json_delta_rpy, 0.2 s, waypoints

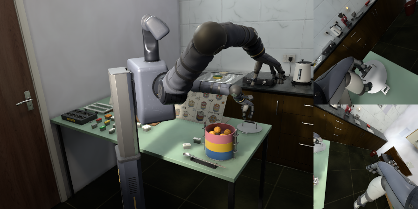R 463 -270 464, 0 0 -100, 100 0 0, 96, tips 15 -12 123, 21 106 124, 4 106 125, -13 107 122, -28 104 102. L 689 167 103, 0 0 -100, -95 -30 0, 32, tips 15 -24 124, 23 -70 125, 6 -71 125, -10 -40 65, -21 -39 59. Base. Camera -227 -1161 764, 22 92 -33, 96 -26 -7

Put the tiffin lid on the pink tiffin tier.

{"right": {"position": {"x": 0.0, "y": -0.1, "z": 0.0}, "thumb": {"thumb_x": 0.0, "thumb_y": 0.1, "thumb_z": 0.0}}, "left": {"position": {"x": 19.0, "y": 13.5, "z": -5.2}, "rotation": {"roll": 0.0, "pitch": 0.0, "yaw": 9.5}, "thumb": {"thumb_x": 0.0, "thumb_y": 1.0, "thumb_z": 0.0}, "index": {"index_x": 1.0, "index_y": -0.3, "index_z": -0.1}, "middle": {"middle_x": 0.0, "middle_y": 1.0, "middle_z": 0.0}, "ring": {"ring_x": 0.2, "ring_y": 0.0, "ring_z": 1.2}, "little": {"little_x": 0.0, "little_y": 0.0, "little_z": 1.4}}, "base": {"forward": -0.3, "left": 0.0, "turn_left": 0.0}}
